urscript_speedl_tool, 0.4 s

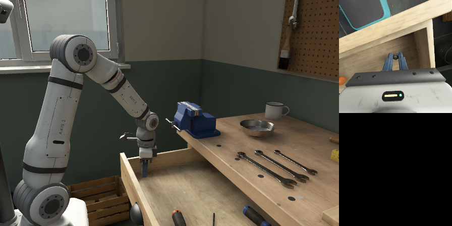R -99 529 897, -7 100 0, -12 -1 99, 15. Camera 574, 0 30 96, 100 0 0

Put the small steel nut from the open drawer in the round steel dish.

speedl(in_tool([-0.103, -0.038, -0.186, -0.05, -0.37, -0.22]), a=5)
rq_move(255)
